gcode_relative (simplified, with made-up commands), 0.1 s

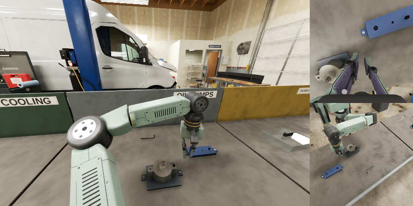R 579 -228 88, -1 1 -100, -35 -94 0, 16. Base. Camera 247 -16 465, 92 -16 -35, -17 -98 0

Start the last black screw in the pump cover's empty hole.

G91 G1 X3.9 Y-9.9 Z-1.5 A0.0 B0.1 C9.6 S15.9
